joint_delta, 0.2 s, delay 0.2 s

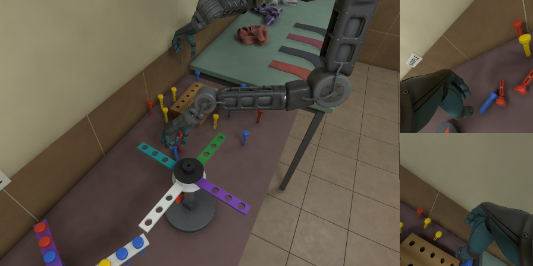R joints -30 12 -28 135 -41 -97 78, 282 -210 248, 0 0 -100, 57 -82 0, 60, tips 15 9 124, 21 84 125, 4 84 125, -12 85 122. L joints 1 16 -34 90 -4 -48 14, 469 122 96, 6 16 -99, -92 39 0, 23, tips 15 -27 124, 23 -65 126, 6 -65 125, -10 -40 66. Torso joints 572. Base. Camera 661 676 797, -31 -60 -74, -90 45 2

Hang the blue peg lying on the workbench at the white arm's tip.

R500500500501500500500500t501500500i500500500m500500500r500500500 L528427461349324528713501t500500500i500500500m500499500r500500500 B500500500
